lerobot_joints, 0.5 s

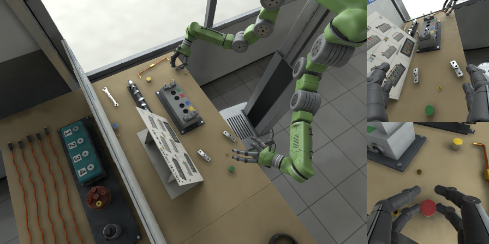R joints 43 -6 25 77 74 -101 45, 508 -357 39, 59 38 -71, 54 -84 0, 22, tips 18 -19 147, 18 19 147, -18 21 147, -18 -21 147. L joints 52 -16 86 21 116 -147 22, 441 347 193, 39 -76 -51, -91 -23 -35, 126, tips 18 74 147, 18 -74 147, -18 -74 147, -18 74 147. Torso joints 753. Base. Camera 866 548 1119, -20 -41 -89, -92 38 3
{"right_j1.pos": 42.6, "right_j2.pos": -6.1, "right_j3.pos": 24.6, "right_j4.pos": 76.9, "right_j5.pos": 74.5, "right_j6.pos": -100.6, "right_j7.pos": 45.3, "right_grip.pos": 18, "right_thumb_x.pos": 18.4, "right_thumb_y.pos": -19.1, "right_thumb_z.pos": 147.0, "right_index_x.pos": 18.4, "right_index_y.pos": 19.4, "right_index_z.pos": 146.6, "right_middle_x.pos": -18.4, "right_middle_y.pos": 21.4, "right_middle_z.pos": 147.4, "right_ring_x.pos": -18.4, "right_ring_y.pos": -21.0, "right_ring_z.pos": 147.2, "left_j1.pos": 52.5, "left_j2.pos": -16.0, "left_j3.pos": 86.0, "left_j4.pos": 21.0, "left_j5.pos": 115.8, "left_j6.pos": -146.5, "left_j7.pos": 22.2, "left_grip.pos": 100, "left_thumb_x.pos": 18.4, "left_thumb_y.pos": 74.0, "left_thumb_z.pos": 146.6, "left_index_x.pos": 18.4, "left_index_y.pos": -74.1, "left_index_z.pos": 146.5, "left_middle_x.pos": -18.4, "left_middle_y.pos": -74.1, "left_middle_z.pos": 146.5, "left_ring_x.pos": -18.4, "left_ring_y.pos": 74.1, "left_ring_z.pos": 146.5, "t1.pos": 753.0, "forward.pos": 0.0, "left.pos": 0.0, "turn_left.pos": 0.0}

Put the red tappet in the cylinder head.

{"right_j1.pos": 39.8, "right_j2.pos": -18.9, "right_j3.pos": 32.0, "right_j4.pos": 94.4, "right_j5.pos": 75.1, "right_j6.pos": -107.1, "right_j7.pos": 61.6, "right_grip.pos": 18, "right_thumb_x.pos": 18.4, "right_thumb_y.pos": -19.3, "right_thumb_z.pos": 147.0, "right_index_x.pos": 18.4, "right_index_y.pos": 19.7, "right_index_z.pos": 146.7, "right_middle_x.pos": -18.4, "right_middle_y.pos": 14.9, "right_middle_z.pos": 145.4, "right_ring_x.pos": -18.4, "right_ring_y.pos": -13.9, "right_ring_z.pos": 145.1, "left_j1.pos": 52.5, "left_j2.pos": -16.1, "left_j3.pos": 86.4, "left_j4.pos": 20.8, "left_j5.pos": 116.1, "left_j6.pos": -146.8, "left_j7.pos": 22.5, "left_grip.pos": 100, "left_thumb_x.pos": 18.4, "left_thumb_y.pos": 74.0, "left_thumb_z.pos": 146.6, "left_index_x.pos": 18.4, "left_index_y.pos": -74.1, "left_index_z.pos": 146.5, "left_middle_x.pos": -18.4, "left_middle_y.pos": -74.1, "left_middle_z.pos": 146.5, "left_ring_x.pos": -18.4, "left_ring_y.pos": 74.1, "left_ring_z.pos": 146.5, "t1.pos": 751.2, "forward.pos": 0.0, "left.pos": 0.0, "turn_left.pos": 0.0}
